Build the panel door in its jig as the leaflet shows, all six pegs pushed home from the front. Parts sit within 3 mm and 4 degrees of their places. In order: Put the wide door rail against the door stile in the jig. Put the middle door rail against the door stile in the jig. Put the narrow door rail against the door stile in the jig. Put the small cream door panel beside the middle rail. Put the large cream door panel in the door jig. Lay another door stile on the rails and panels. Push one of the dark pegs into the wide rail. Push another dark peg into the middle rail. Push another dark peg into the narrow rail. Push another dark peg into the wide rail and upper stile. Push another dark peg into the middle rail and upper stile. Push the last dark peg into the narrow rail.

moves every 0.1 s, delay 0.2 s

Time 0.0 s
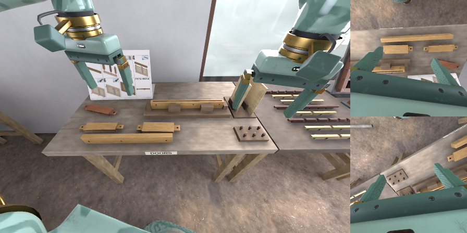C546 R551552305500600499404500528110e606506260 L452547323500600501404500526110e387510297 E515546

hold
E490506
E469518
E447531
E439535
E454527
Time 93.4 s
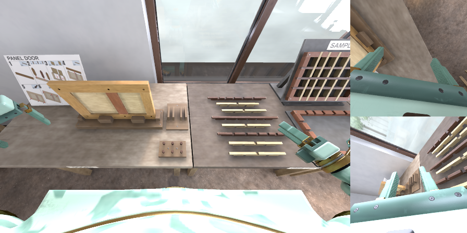C555 R593595306463518591555584506044e613566187 L372591297500600501429501429108e358541226 E500555

R501509503490512510500
R501509503490512510496
R501509503491512509500
R501509503491512509500
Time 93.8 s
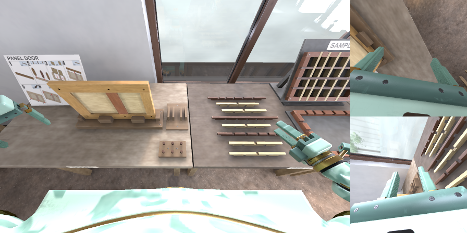C555 R593599307475526593542590486040e617561189 L372591297500600501429501429108e358541226 E500555

R502509503490513509500
R502510503490513508496e518483522
R501510503490513508500e521480526
R501509503490513508500e518484527
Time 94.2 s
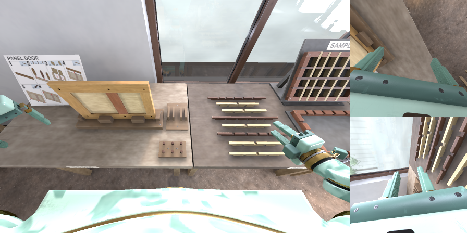C555 R594604309490539592522591464036e623556195 L372591297500600501429501429108e358541226 E500555

R501510503490513508500e516487527
R501510503490513507497e514490529
R501510503490513507500e513490532
R501510502490513507500e512488534
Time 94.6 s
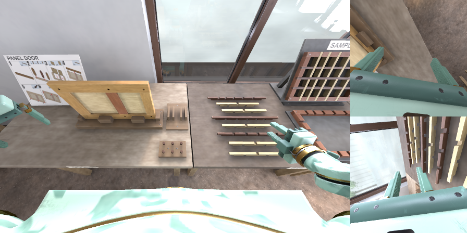C555 R594608310503552585502585448033e630550208 L372591297500600501429501429108e358541226 E500555

R501510502489513506500e511486538
R501510502489513506500e508487540
R501510502489513506500e505489539
R500510502489513506500e503492536
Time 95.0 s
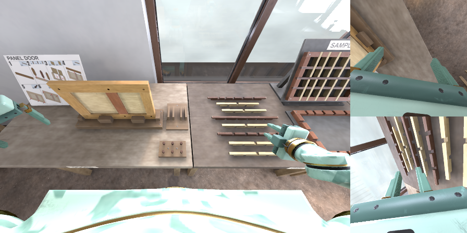C555 R595612311512564576485577437033e634544224 L372591297500600501429501429108e358541226 E500555

R500510502489513505500
R500510502488513505500
R500510501488514505500
R500510501488513504500e496499528
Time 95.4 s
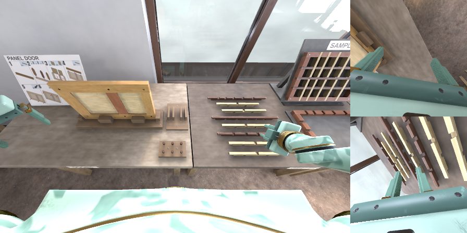C555 R595617312519577560465563430033e635542239 L372591297500600501429501429108e358541226 E500555

R500510501488513503500e496500527
R500511501487513503500e494501528
R500510501487513503500e494498527
R499510501487513503500e493497527
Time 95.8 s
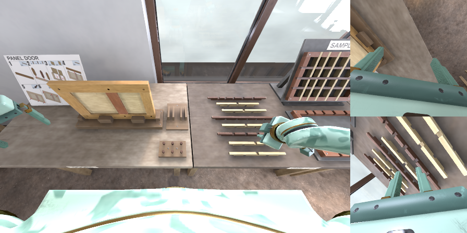C555 R595622312525588540448547429033e633542251 L372591297500600501429501429108e358541226 E500555

R499510501487512502500e491499527
R499510501486511501500
R500509500486511501500
R499509501486512501500
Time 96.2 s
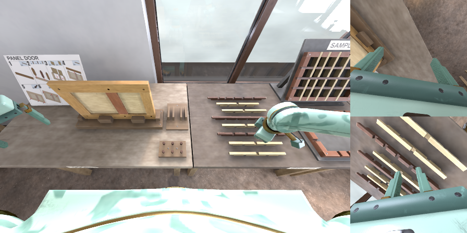C555 R595627313527595516433531432033e629541263 L372591297500600501429501429108e358541226 E500555

R499509501485511500500
R499509501485510500500
R499509502485510500500
R499509502484509499500
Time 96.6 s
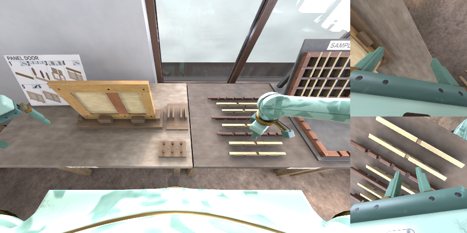C555 R595631313527596490422516439033e623541275 L372591297500600501429501429108e358541226 E500555

R499509502484508499500
R499509502485507499500
R499506501489506499500
R499504501492504499500
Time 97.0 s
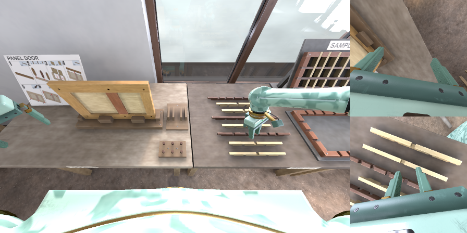C555 R595635314525590464415503448033e614544286 L372591297500600501429501429108e358541226 E500555

hold
hold
R500500499500500500500
hold
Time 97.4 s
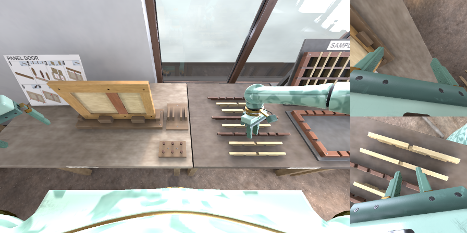C555 R594636315525587456413500451033e611545289 L372591297500600501429501429108e358541226 E500555

hold
B500503500
B499507500
B498512500
B497517500
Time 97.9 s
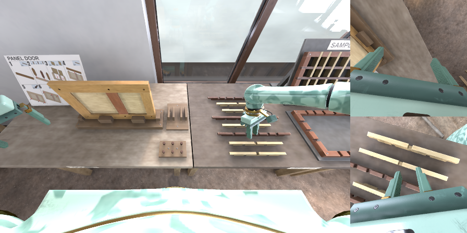C555 R594636315524587456413500451033e610546289 L372591297500600501429501429108e357541226 E500555

B496522500
B495527500
B495531500
B494535500
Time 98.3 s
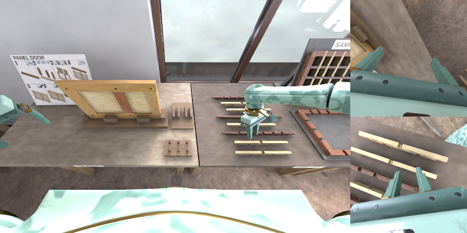C555 R594636315524587456413500451033e610546289 L372591297500600501429501429108e358541226 E500555

B494538500
B493541500
B492544500
B492547500
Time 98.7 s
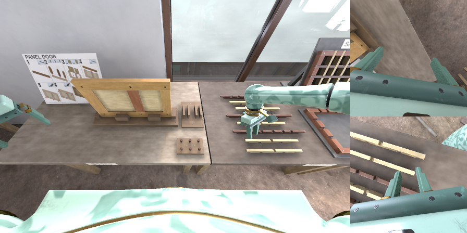C555 R594636315524587456413500451033e613545290 L372591297500600501429501429108e360541226 E500555

B492548500
B492549500
B492550500
B492551500
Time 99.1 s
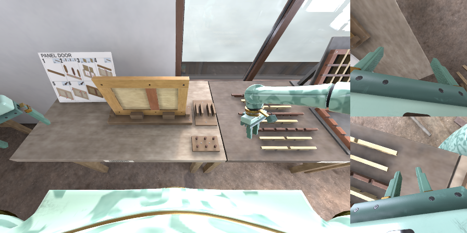C555 R594636315525587456413500451033e613546290 L372591297500600501429501429108e361541227 E500555

B492550500
B492549500
B492548500
B492546500
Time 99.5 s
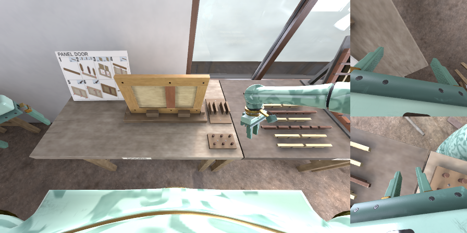C555 R594636315525587456413500451033e611546289 L372591297501600501429501429108e358541226 E500555

B492544500
B493541500
B494538500
R501500500 B494534500
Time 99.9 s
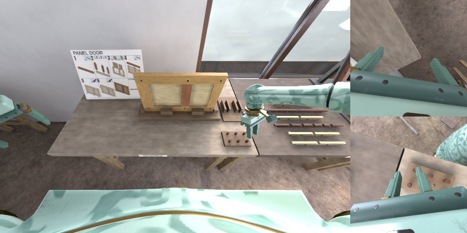C555 R594636315525587456413500451033e613546290 L372591297501600501429501429108e360541227 E500555

B495530500
B496526500
B496522500
B497516500
